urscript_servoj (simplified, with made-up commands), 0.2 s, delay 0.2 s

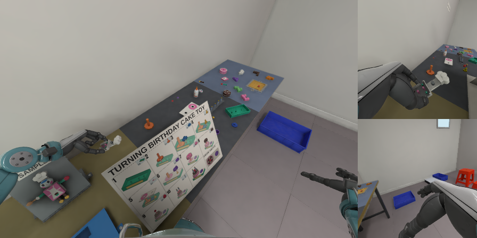R joints -41 11 34 143 -5 -52 103, 293 -482 161, 77 0 -64, 5 -100 6, 96, tips 15 -12 123, 21 106 124, 4 106 125. L joints -13 47 14 114 78 -48 21, 420 314 131, 9 -69 -72, -99 -13 0, 24, tips 15 -19 124, 15 -71 125, 6 -45 63. Torso joints 330. Base. Head 0 48. Camera 139 0 604, 67 0 -74, 0 -100 0
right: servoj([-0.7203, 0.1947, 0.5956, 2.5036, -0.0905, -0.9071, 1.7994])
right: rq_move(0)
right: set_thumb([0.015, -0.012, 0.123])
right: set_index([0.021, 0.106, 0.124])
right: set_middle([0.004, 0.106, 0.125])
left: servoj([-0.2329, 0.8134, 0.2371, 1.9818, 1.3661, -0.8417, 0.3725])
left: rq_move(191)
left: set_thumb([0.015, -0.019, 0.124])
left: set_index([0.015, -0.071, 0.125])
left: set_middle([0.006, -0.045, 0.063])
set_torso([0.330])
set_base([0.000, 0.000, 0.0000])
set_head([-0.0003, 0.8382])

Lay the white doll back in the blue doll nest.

right: servoj([-0.7195, 0.1947, 0.5951, 2.5036, -0.0911, -0.9082, 1.7991])
left: servoj([-0.4068, 0.6618, 0.4057, 2.1378, 1.1777, -0.7588, 0.6456])
left: rq_move(232)
left: set_thumb([0.016, -0.030, 0.122])
left: set_index([0.016, -0.059, 0.123])
left: set_middle([0.006, -0.045, 0.062])
set_head([0.0014, 0.8377])
